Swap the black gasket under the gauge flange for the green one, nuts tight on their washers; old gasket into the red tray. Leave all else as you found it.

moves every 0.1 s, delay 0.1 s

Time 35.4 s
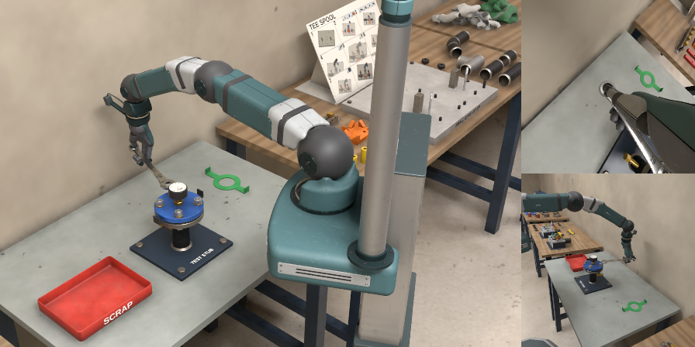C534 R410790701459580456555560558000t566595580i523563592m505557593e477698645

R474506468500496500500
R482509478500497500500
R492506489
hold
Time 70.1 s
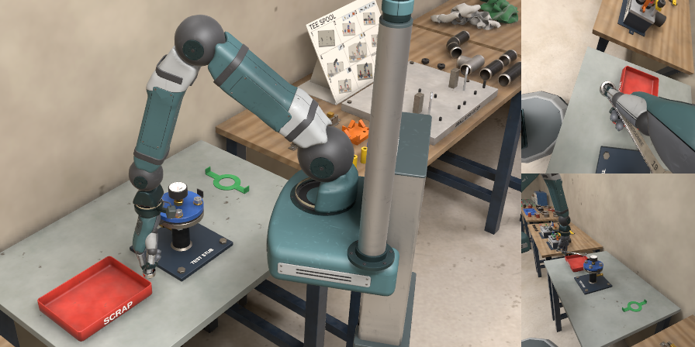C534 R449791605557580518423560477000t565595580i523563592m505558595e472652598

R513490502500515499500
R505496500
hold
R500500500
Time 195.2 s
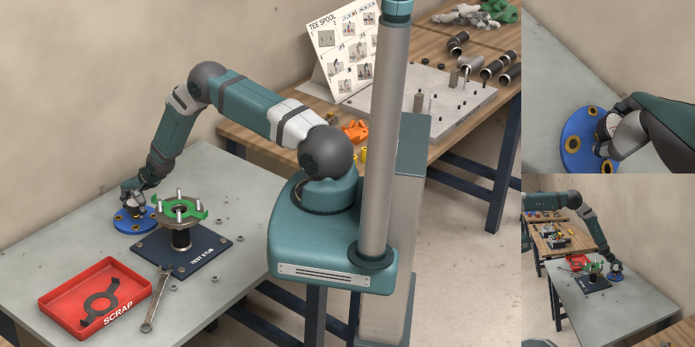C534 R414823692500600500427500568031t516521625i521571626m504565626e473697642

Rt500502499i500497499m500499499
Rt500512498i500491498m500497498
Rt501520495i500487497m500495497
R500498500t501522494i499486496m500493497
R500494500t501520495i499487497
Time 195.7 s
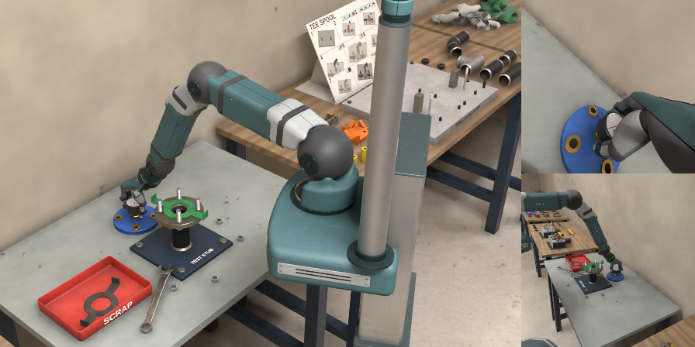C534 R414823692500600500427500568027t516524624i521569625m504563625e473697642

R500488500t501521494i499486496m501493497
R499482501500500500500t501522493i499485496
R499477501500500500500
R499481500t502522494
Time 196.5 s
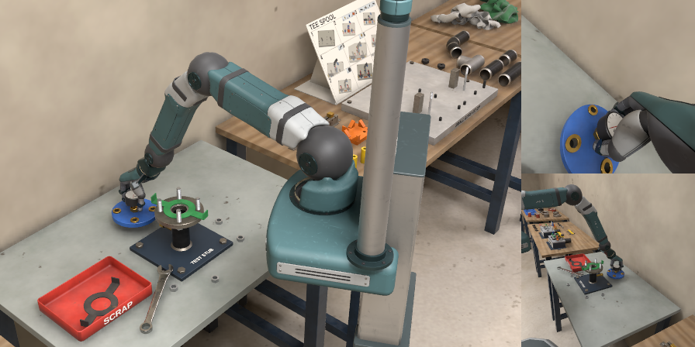C534 R414817692501600499427501568025t516525624i521568625m504562624e474691641

hold
hold
R501493499
hold
hold
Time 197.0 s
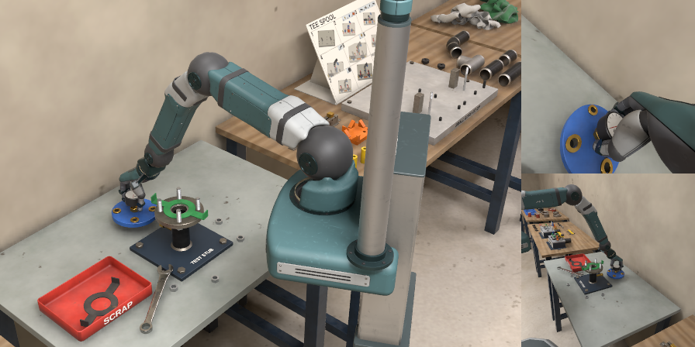C534 R414817692501600499427502568025t516524624i521568625m504562624e474691641

hold
R501485499
R502473499
R502456498
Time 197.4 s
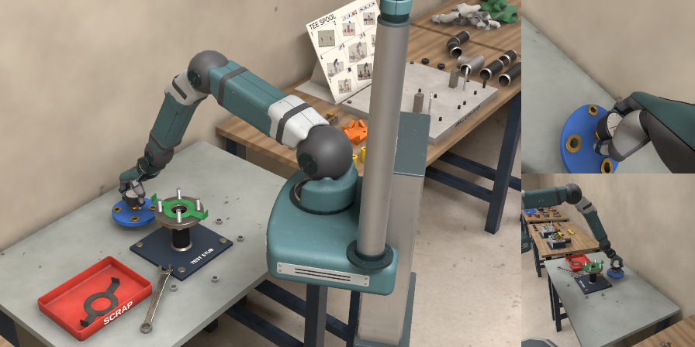C534 R414814692501600499427502568025t516524624i521568625m504562624e474690641

R503446497
R503439497
R505438495
R511440490
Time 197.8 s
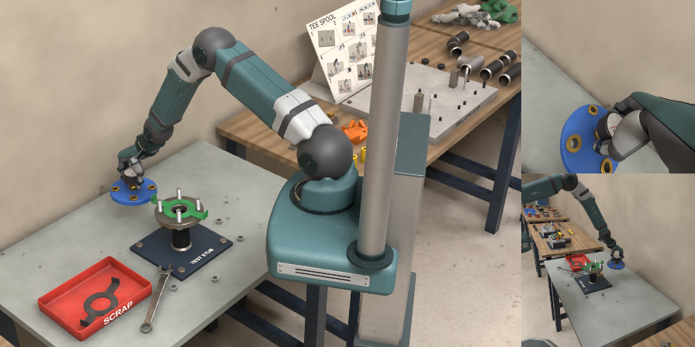C534 R415795691501600499427501568025t516524624i521568625m504562624e477675637

R519445484
R530457475
R537470468500501500500
R542484463
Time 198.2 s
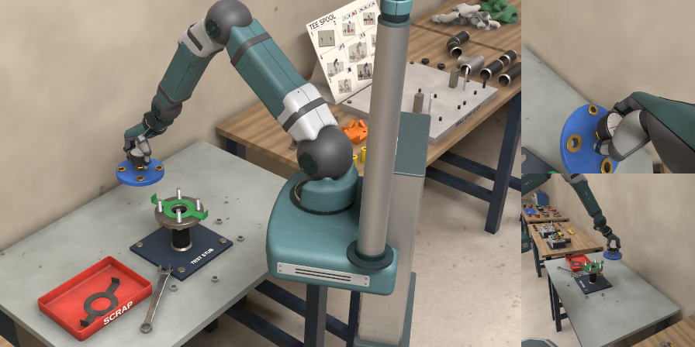C534 R424777683501600500427501568025t516525624i521568625m504562624e485656630

R543492463
R544498463
R541500466
R532502473499501500500
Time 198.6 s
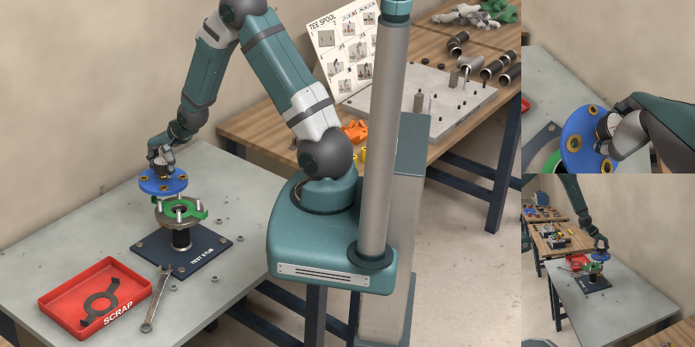C534 R441775668501600500428501569025t516524624i521568625m504562624e493645623

R521503482
R510501491
R504498497
R501496499
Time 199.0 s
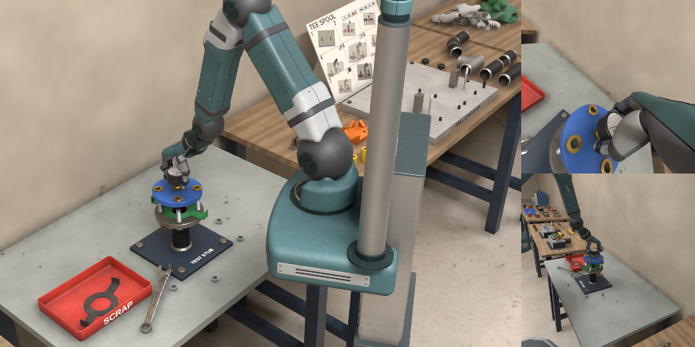C534 R449778662501600499428501570025t516524624i521568625m504562624e495643622

hold
hold
R500495500500500500500
hold
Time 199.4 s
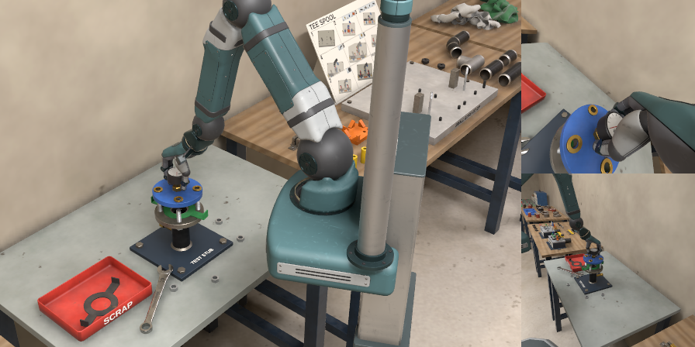C534 R449778662501600499428501570025t516524624i521568625m504562624e495643622

hold
R501499500
R501503500500501501500
R501505500
R500505500
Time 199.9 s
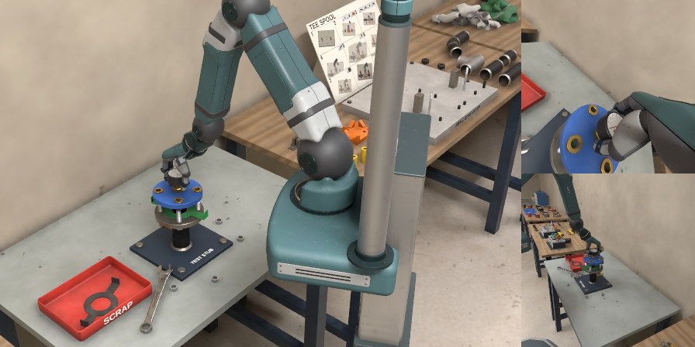C534 R449780662501600499429501570025t516524624i521568625m504562624e494644623

R500505500
R501505500
R501505499
R501504499
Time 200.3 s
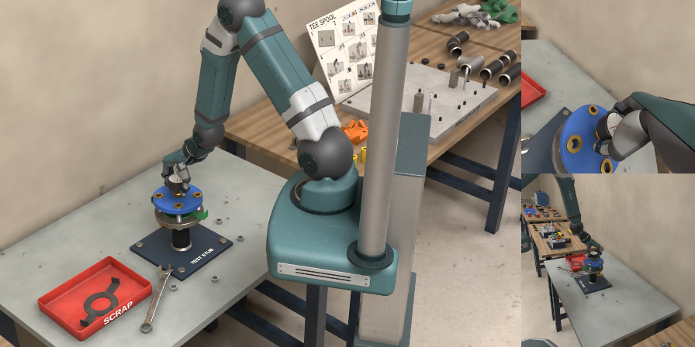C534 R449784662501600499429501570025t516524624i521568625m504562624e492647625

R500504499
R500504500
R500505500
R501505500
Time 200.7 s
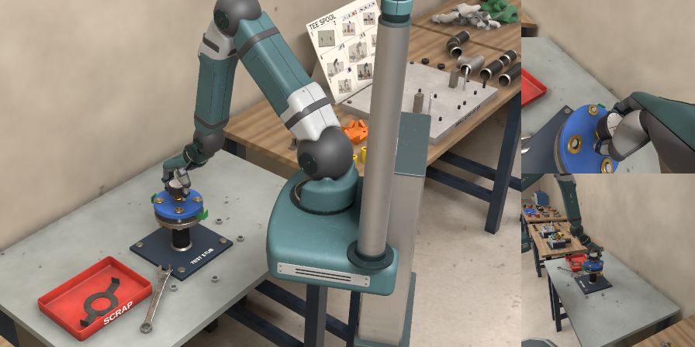C534 R449788662500600499429501570025t516524624i521568625m504562624e490650627

R501501499
R501498499
hold
hold
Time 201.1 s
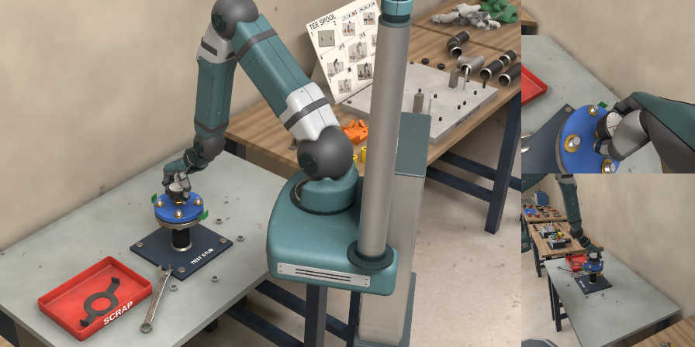C534 R449790662500600499429501570025t516524624i521568625m504562624e489652629

R500495500500500500500
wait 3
R501495500
hold
Rt500523493
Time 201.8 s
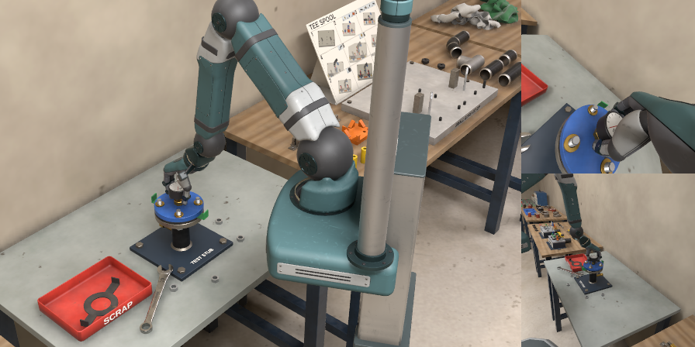C534 R449790662501600500429501570025t516524624i521568625m504562624e489652629

hold
Rt500522494i499486497m500494498
R500500500t500510498i500493499m500497499
Rt500499500i500500501m500501500
Rt500498500i500502500m500503500
Rt500496500i500504500m500505500
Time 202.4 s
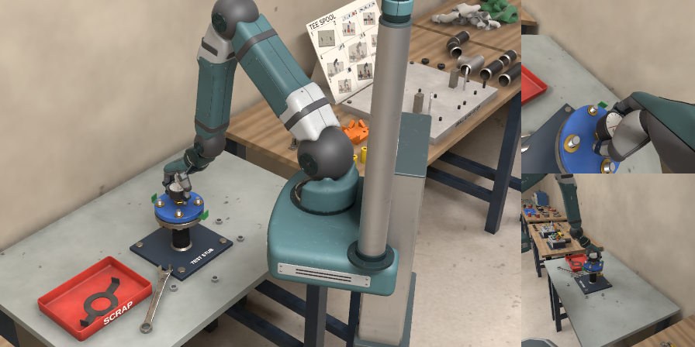C534 R449790662500600500429500570028t516522624i522569626m504562624e489652629

Rt499490500i499512500m500517501
Rt499481500i499522500m500523501
Rt499484500i500516500
Rt499493500i500507500
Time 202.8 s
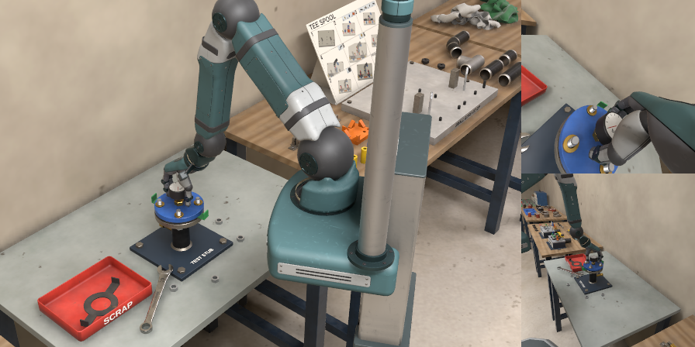C534 R449790662500600500429500570059t516509625i521585626m504581625e489652629

hold
Rt500502500i500498500
R500494499
R500486499t500501500
R503481504501500499500
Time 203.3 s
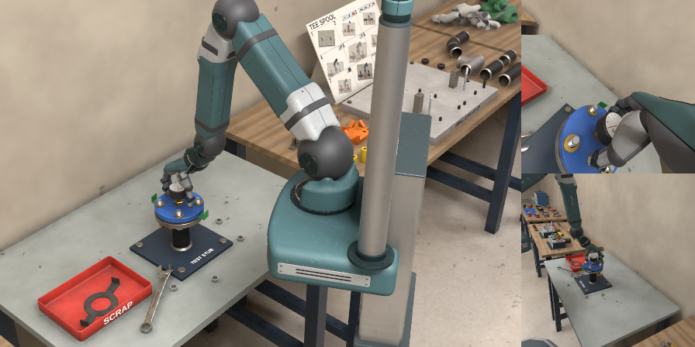C534 R449789662500600499429501570066t515506624i521587626m504587625e489652628

R509481512503499498500
R514489517505498497500
R516499519505497497500
R512504514504498497500
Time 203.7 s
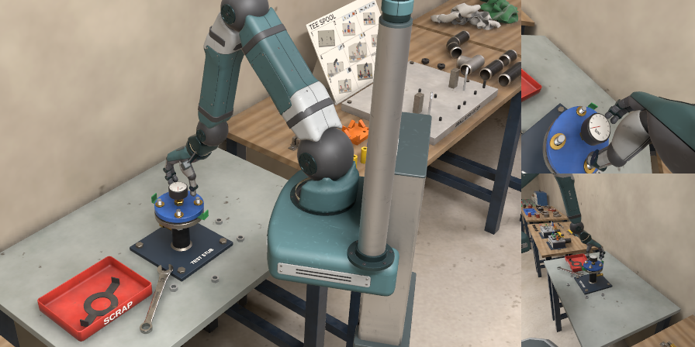C534 R452783666502600503428500569065t515506624i521587626m504587625e494647627

hold
hold
hold
hold
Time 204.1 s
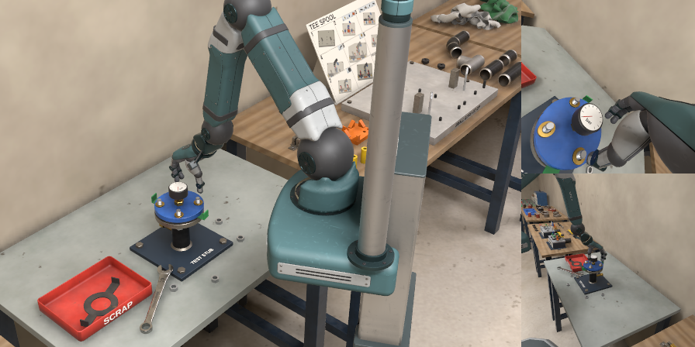C534 R455784670505600506426499568065t515506624i521587626m504587625e495647629

Rt500498500i499504500m500494498
Rt500492500i497510500m500474488
Rt500485499i495515499m501462469
Rt500484499i495515498m502465457
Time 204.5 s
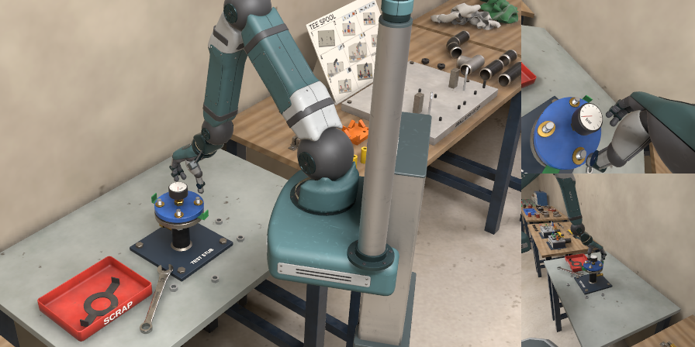C534 R456784670505600506427499568065t515502625i519593626m504571619e495647629

Rt500488498m502480465
Rt500494499
Rm500498493
Rm500500495
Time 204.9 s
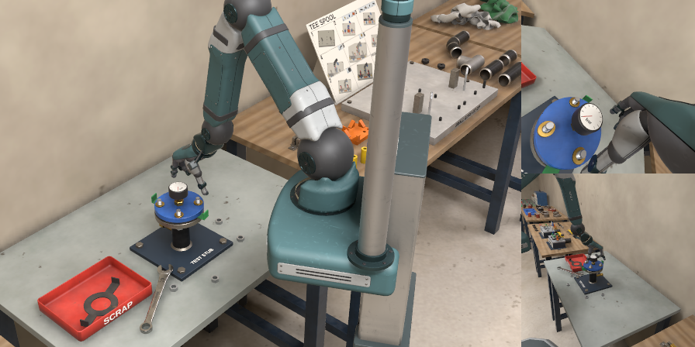C534 R456784670505600506427499568071t515488623i515606624m506543579e495647629

R501501501t500509502i500494502
R502506503501499499500t500512502i500488502
R505511506502499499500t500511501m500500499
R508518510503499498500t500510498i500488498
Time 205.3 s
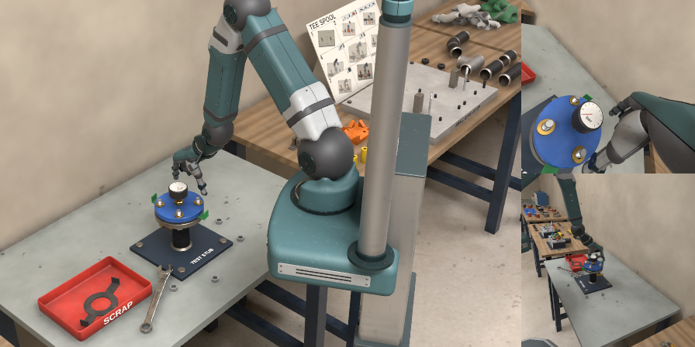C534 R456785670506600507426499567058t515497625i515597626m506543575e495648629

R510522513504498498500t500509493i500490492
R512526514504498497500t500511488i500489486
R513526515504498497500t501511484i501489484
R513527515505497497500t501511487i501490489
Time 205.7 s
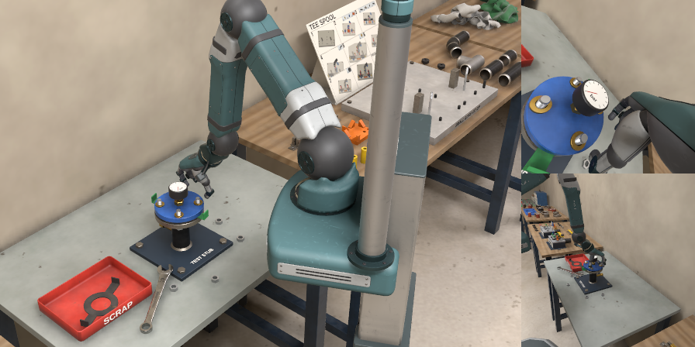C534 R460794676509599512425498566038t515510617i515582616m506543575e493655636

R513527515505497497500t501513492i501490495
R513527515504498496500t499502499i499501501m500500499
R513526516504498496500t500507498i501494498m500500497
R513527516505498496500t500502499i500497499m500501500
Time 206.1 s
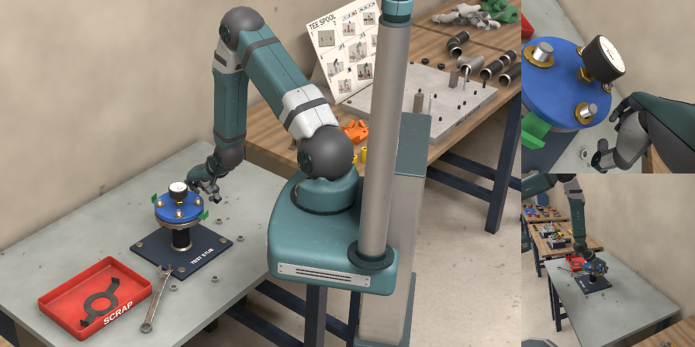C534 R466805682513597518422499563024t516520607i516574609m506543574e492666644

R513528515505497496500t501503499i501495499m500500501
R512528514504498496500
R511528513504498497500i500499500
R511527512504498497500t500505499i501494498m500500498
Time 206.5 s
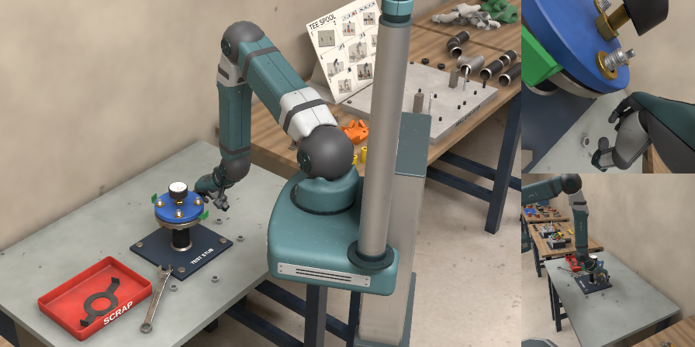C534 R471817688517595525420499560018t517523606i517570608m506543574e493677651

R509526510503498497500t500501500i500499500m500500499
R506522507t500503499i500496499m500500499
R504516504501500499500t500498501i499503501m500500501
R502508502
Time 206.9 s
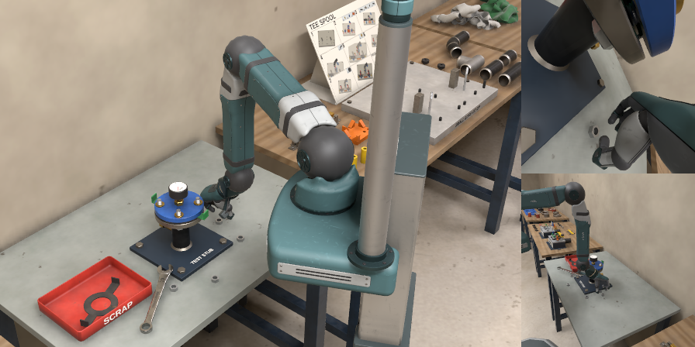C534 R474827692520594528419500558014t517526606i517567607m506543573e493687655

hold
hold
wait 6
R500501500
hold
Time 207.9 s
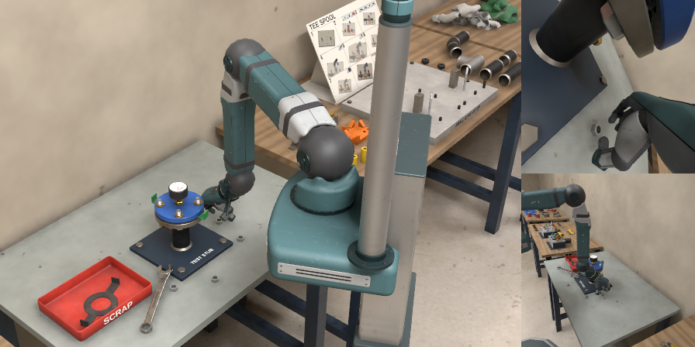C534 R474828693520594529419500558017t517524607i517569608m506543574e494690656

hold
hold
R500505497
R500509495500499500500
R500512496
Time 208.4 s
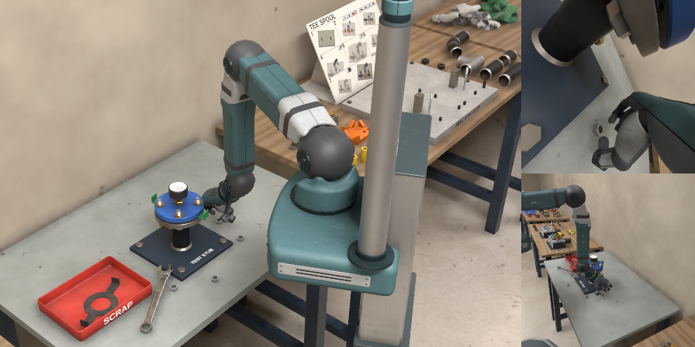C534 R474829692520594528419500558017t517524607i517569608m506543574e493690656

R500511499
R500508500
hold
hold
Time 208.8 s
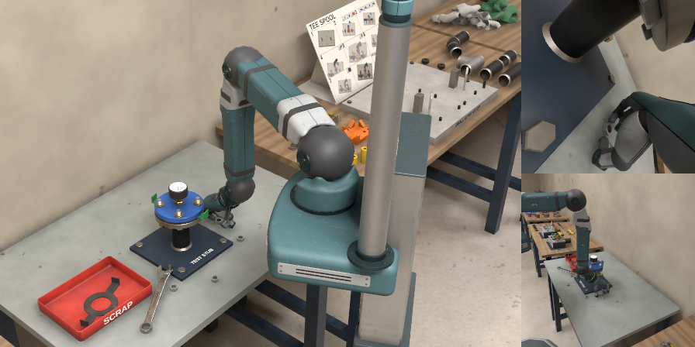C534 R474833691520594529418500558017t517524607i517569607m506543574e493695657

hold
Rt501505499i501495500
hold
Rt501505500
Ri500496500
Ri500496500
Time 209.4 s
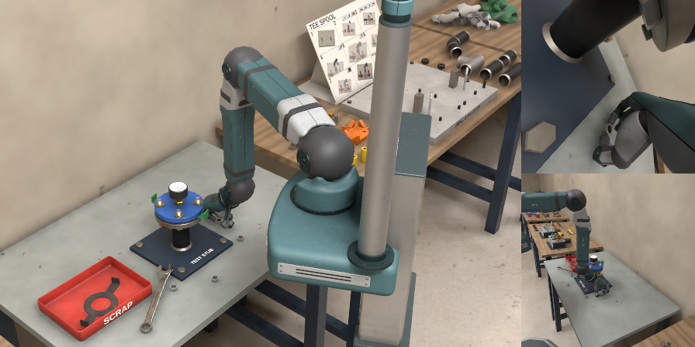C534 R474833691520594529418500558011t518528606i518565607m506543574e493695657

Rt499497500i500496501
Ri500496501
Rt500500499i500499500
Rt500504499i500498499m500500498
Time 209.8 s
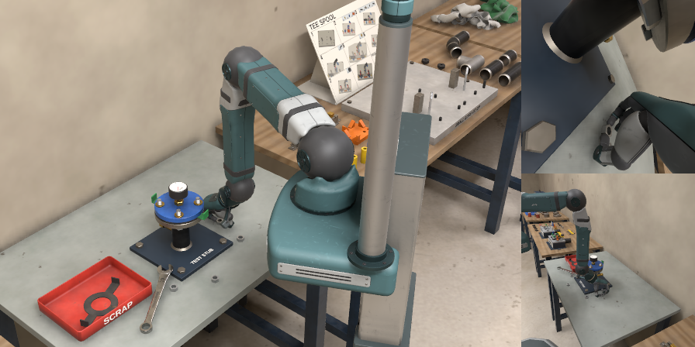C534 R474833691520594529418500558010t517527607i518561608m506543574e493695657

Rt501505499m500500497
R500496500m500500497
R500486500i500498499m500500497
R497471499m500500497
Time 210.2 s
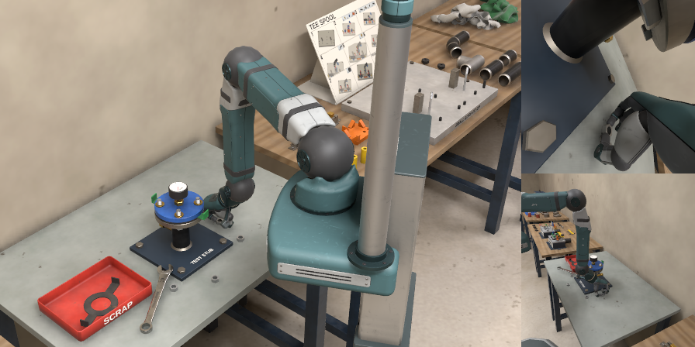C534 R474833691520594529418500558007t518530606i518561607m506543571e493694656

R493456496500498500500m500500497
R489444494500497500500
R487437492500496500500
R483436490500495500500
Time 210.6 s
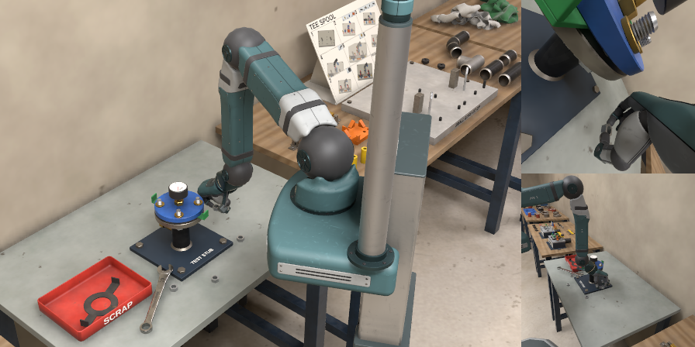C534 R472816690519594529417500556006t518531606i518561607m506544568e493679652

R477439486500494500500
R468453481500492500500t499501499
R459474475500489500500
R458492475499489500500i501496499m500501499
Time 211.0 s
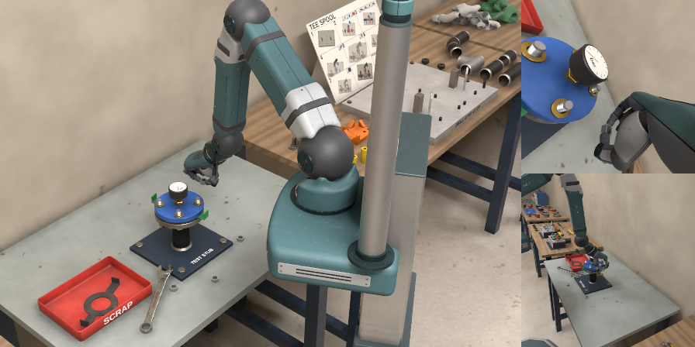C534 R463793684516594531412499548006t518531606i518561607m506543568e494657639

R466499480499491500500t500502499m500501498
R479500487500495500500t500501499i501497499
R490500493i500498499
Rm500500501
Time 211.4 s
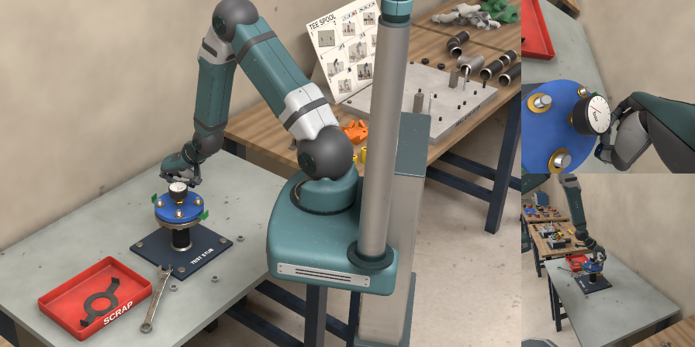C534 R449790677513594533407500537007t517531606i518561608m506544566e489656633

R499500499500500500500
hold
hold
R500503500
